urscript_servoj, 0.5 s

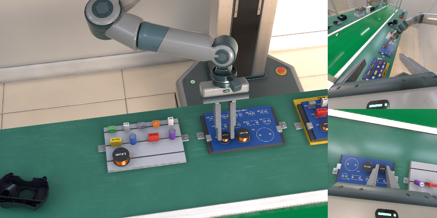R joints 66 50 -83 118 -130 79 71, 603 -245 41, 38 0 -93, 0 -100 0, 26. L joints 43 46 -14 119 -80 85 -1, 547 191 312, 19 -79 -58, -86 -42 29, 128. Torso joints 666. Base. Camera 1511 -536 1306, -63 8 -77, 15 99 -2
servoj([1.1481, 0.8640, -1.4518, 2.0582, -2.2775, 1.3800, 1.2328]) # right
rq_move(204) # right
servoj([0.7431, 0.8074, -0.2446, 2.0737, -1.3987, 1.4878, -0.0249]) # left
rq_move(0) # left
set_torso([0.666])
set_base([0.000, 0.000, 0.0000])

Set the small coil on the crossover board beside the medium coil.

servoj([1.1513, 0.8676, -1.4474, 2.0597, -2.2663, 1.3823, 1.2280]) # right
rq_move(252) # right
servoj([0.7433, 0.8084, -0.2434, 2.0764, -1.3977, 1.4877, -0.0229]) # left
set_base([0.000, 0.000, 0.0002])
